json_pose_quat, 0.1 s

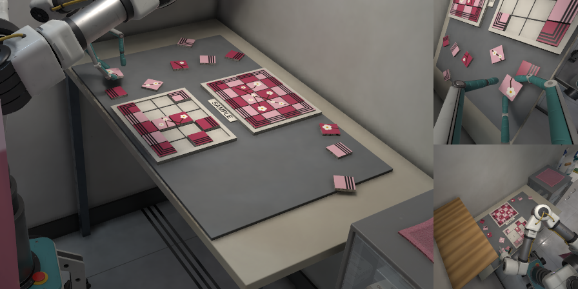R 380 260 61, 48 5 -88, -87 -10 -48, 47, tips 0 -26 199, 28 14 200, -29 15 200. Base. Camera 88 -1283 922, 30 76 -58, 94 -33 6
{"arm": {"position": [0.380, 0.260, 0.061], "rotation": [0.186, -0.723, 0.644, -0.167], "gripper": 0.047, "thumb": [0.000, -0.026, 0.199], "index": [0.028, 0.014, 0.200], "middle": [-0.029, 0.015, 0.200]}, "base": [0.000, 0.000, 0.000]}

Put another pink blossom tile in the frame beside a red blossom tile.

{"arm": {"position": [0.419, 0.204, 0.073], "rotation": [0.173, -0.699, 0.672, -0.171], "gripper": 0.033, "index": [0.023, 0.013, 0.199], "middle": [-0.023, 0.014, 0.199]}}
